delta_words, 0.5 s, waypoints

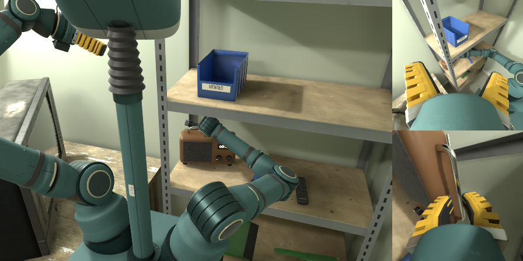R 61 678 1239, 3 53 85, 2 -85 53, 19. L -268 217 903, 75 44 50, 45 21 -87, 87. Camera 875, 1 49 87, 100 -1 0

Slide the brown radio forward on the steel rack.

R right 2 down 9 away 31 tipnear 2 close 2 L right 0 open 1
